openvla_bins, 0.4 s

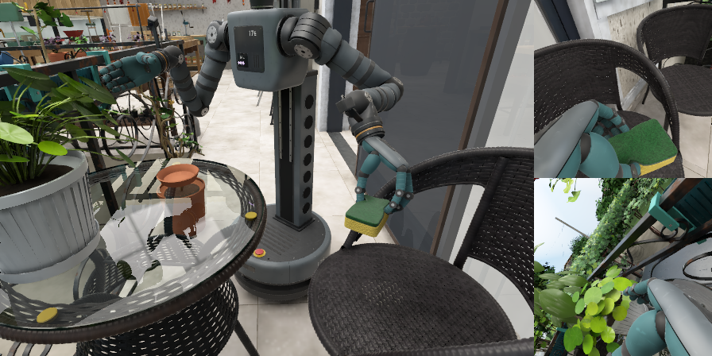R -339 -271 731, 27 42 -87, -93 33 -13, 96, tips 15 -12 123, 21 106 124, 4 106 125, -13 107 122, -28 104 102. L 223 51 604, -25 96 9, -78 -25 57, 44, tips 15 -13 125, 21 -72 126, 4 -73 125, -13 -68 122, -28 -68 109. Camera 1008, -4 -89 -46

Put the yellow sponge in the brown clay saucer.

128 128 128 128 128 128 255 128 128 128 128 128 128 128 128 128 128 128 128 128 128 128 57 103 114 133 171 146 77 128 128 128 128 128 128 128 128 128 128 128 128 128 128 128
